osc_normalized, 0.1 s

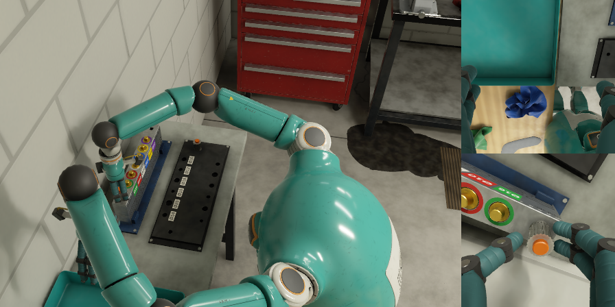R 589 -43 131, 0 1 -100, -52 85 1, 33, tips 0 -26 146, 12 24 146, -12 24 146. L 469 257 334, 0 0 -100, 0 -100 0, 126, tips 0 75 145, 12 -74 147, -12 -74 147. Base. Camera 42 757 1305, 17 -65 -74, -97 -24 -1

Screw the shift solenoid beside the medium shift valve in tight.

[0.001, 0.003, -0.001, -0.001, 0.001, 0.333, 0.47, 0.000, 0.000, 0.000, 0.000, 0.000, 0.000, 0.000, 0.000, 0.000, 0.000, 0.000, 0.000, 0.000, 0.000, 0.000, -1.00, 0.000, 0.000, 0.000, 0.000, 0.000, 0.000, 0.000, 0.000, 0.000, 0.000, 0.000, 0.000]
